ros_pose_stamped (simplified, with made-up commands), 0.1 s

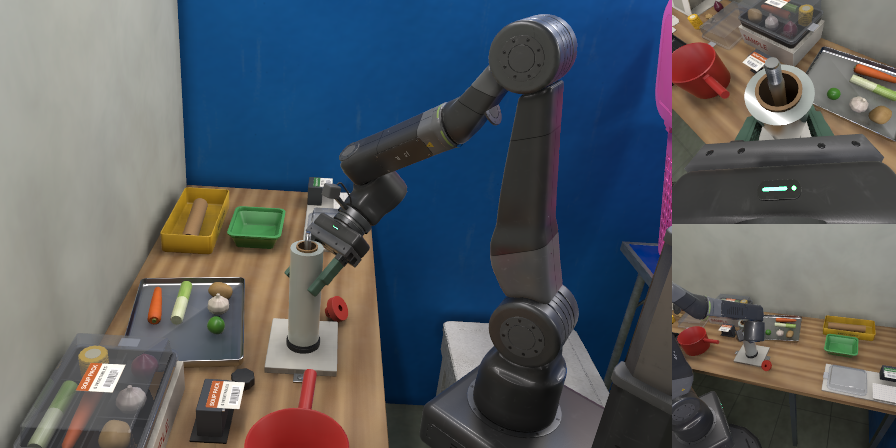R 399 212 156, 5 78 -62, 100 -7 0, 58. Base. Camera -309 865 762, 62 -64 -45, -69 -72 6
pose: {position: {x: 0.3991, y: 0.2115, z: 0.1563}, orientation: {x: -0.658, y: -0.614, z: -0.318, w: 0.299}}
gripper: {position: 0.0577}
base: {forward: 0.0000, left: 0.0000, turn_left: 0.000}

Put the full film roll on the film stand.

pose: {position: {x: 0.3992, y: 0.2114, z: 0.1568}, orientation: {x: -0.658, y: -0.614, z: -0.317, w: 0.299}}
gripper: {position: 0.0876}
base: {forward: -0.0002, left: 0.0000, turn_left: 0.000}
